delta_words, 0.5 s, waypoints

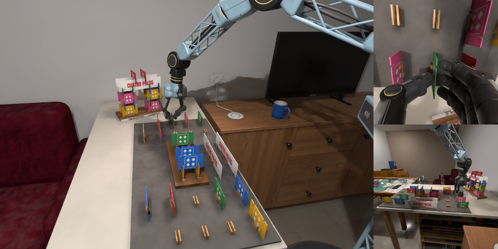R -67 482 1007, -12 99 -2, -97 -13 -21, 8, tips 0 -16 176, 30 14 178, 0 16 178, -30 14 178. Base. Camera 552, 1 47 88, 100 -2 0

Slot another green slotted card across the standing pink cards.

R right 0 tipaway 0 close 8t500504499i500497500m500493501r500494500 B500500500
